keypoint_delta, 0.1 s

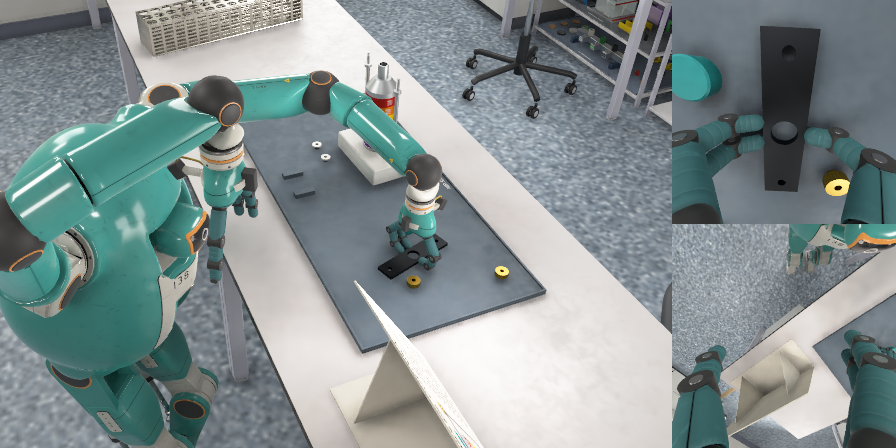R -148 742 828, 0 100 0, 21 0 98, 126, tips 0 -75 146, 12 74 147, -12 74 147. L 180 1102 1172, -1 100 1, 63 2 -77, 39, tips 0 29 128, 12 -27 130, -12 -27 130. Base. Camera 1108, 1 65 76, 100 -1 0

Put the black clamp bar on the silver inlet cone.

R500500500 L500503501489499513509499489t500494499i500505499m500505499 B500500500
